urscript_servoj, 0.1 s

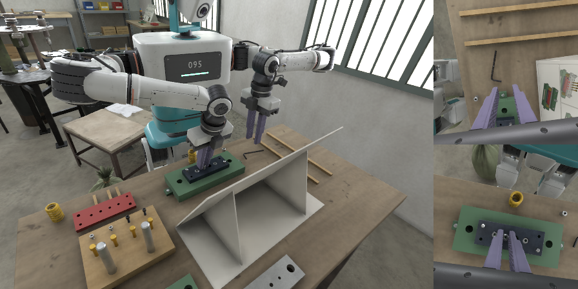R joints 103 20 -105 104 -66 82 -112, 342 -55 66, -26 -4 -97, -17 98 1, 13. L joints 97 45 -87 129 99 -93 5, 331 148 108, 1 -1 -100, 98 17 0, 31. Torso joints 310. Base. Camera 854 -282 539, -72 39 -58, 45 89 4
servoj([1.8001, 0.3566, -1.8295, 1.8080, -1.1479, 1.4382, -1.9556]) # right
rq_move(230) # right
servoj([1.7005, 0.7807, -1.5127, 2.2504, 1.7326, -1.6230, 0.0801]) # left
rq_move(194) # left
set_torso([0.310])
set_base([0.000, 0.000, 0.0000])

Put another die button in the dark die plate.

servoj([1.7878, 0.3328, -1.8211, 1.7979, -1.1689, 1.4700, -2.0719]) # right
rq_move(255) # right
servoj([1.7006, 0.7812, -1.5120, 2.2487, 1.7340, -1.6236, 0.0780]) # left
set_base([0.000, 0.000, 0.0003])
